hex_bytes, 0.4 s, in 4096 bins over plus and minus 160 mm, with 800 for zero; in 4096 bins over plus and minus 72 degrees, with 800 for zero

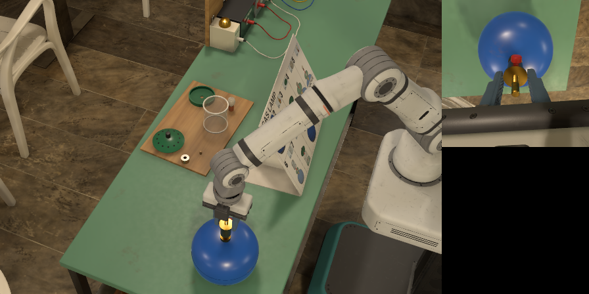R 31 1215 775, -1 100 0, 93 1 -37, 35. Base. Camera 1414, 1 76 64, 100 -1 0

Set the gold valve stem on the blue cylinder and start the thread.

80080286E800800800C58800800800
